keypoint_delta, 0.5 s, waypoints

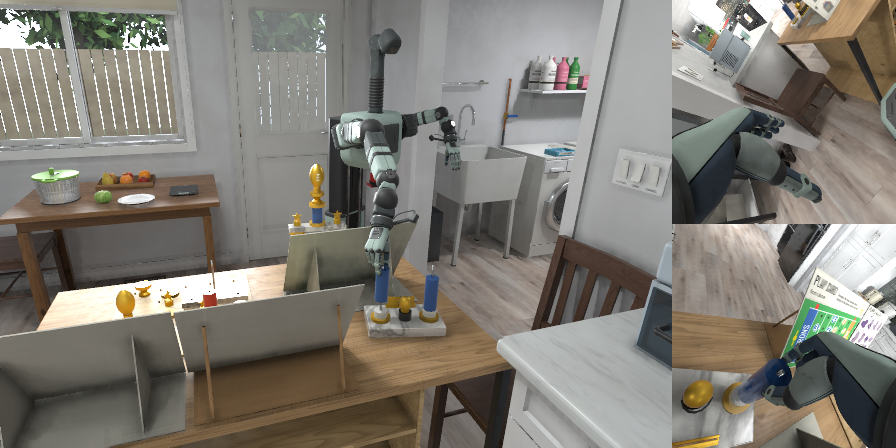R 133 536 1096, 16 98 -9, -53 0 -85, 19, tips 12 17 104, 13 59 105, 5 38 52, -9 36 46. L 560 459 2087, 1 100 0, -15 0 99, 81, tips 13 10 103, 18 -89 104, 3 -90 105, -11 -90 102. Base. Camera 1507, 0 34 94, 100 -1 0

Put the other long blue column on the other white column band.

R503533500495500495499500503t500499500i501500500m500499501r500500500 L501500500 B500501500
